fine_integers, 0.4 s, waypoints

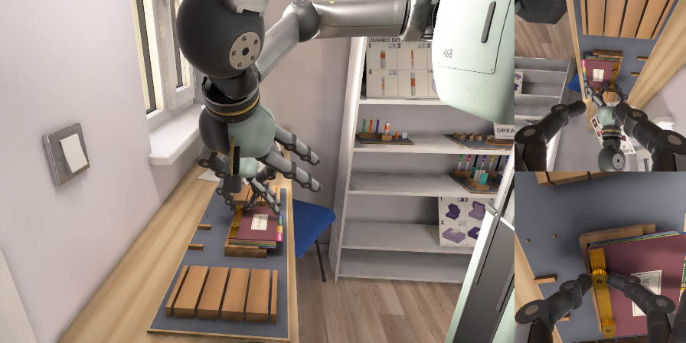R 567 -47 75, 1 0 -100, -100 9 -1, 13, tips 0 -17 144, 23 94 137, 0 14 146, -23 96 134. L 522 214 272, -1 -57 -82, 100 -2 0, 30, tips 0 25 145, 23 -103 129, 0 -23 146, -23 -102 129. Base. Camera 473 642 455, 7 -92 -38, -100 -7 0
56671,-4681,7481,-21157,23095,-35,1338,0,-1741,14414,2303,9389,13651,0,1367,14566,-2303,9590,13449,52206,21426,27183,18992,18543,-5969,3003,0,2470,14504,2303,-10288,12880,0,-2304,14624,-2303,-10237,12932,0,0,0

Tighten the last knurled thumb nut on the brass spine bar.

56777,-4608,7572,-12247,28834,38,57,0,-1692,14368,2303,9401,13617,0,1279,14523,-2303,9574,13431,52197,21444,27192,18993,18543,-5965,3014,0,2462,14512,2303,-10280,12889,0,-2312,14619,-2303,-10228,12941,5,8,3
